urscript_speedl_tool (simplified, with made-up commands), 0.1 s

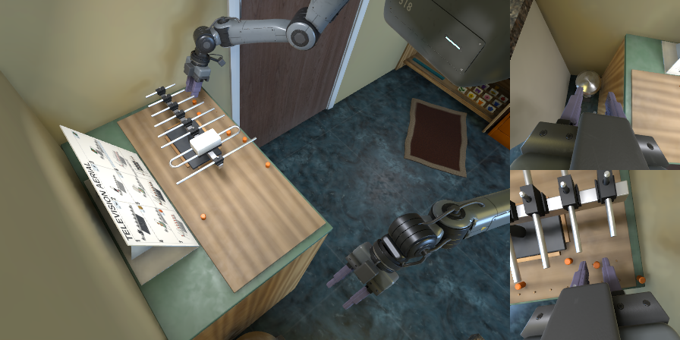R -206 891 916, -30 93 -22, -60 0 80, 28. L 224 760 162, -53 77 -36, -57 0 83, 44. Base. Camera 967, 3 84 54, 100 -4 0

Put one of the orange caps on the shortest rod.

right: speedl(in_tool([-0.009, 0.000, 0.034, 0.00, 0.00, 0.00]), a=5)
right: rq_move(179)
left: speedl(in_tool([0.000, 0.000, 0.000, 0.00, 0.00, 0.00]), a=5)
left: rq_move(137)
set_base([0.000, 0.000, 0.00])
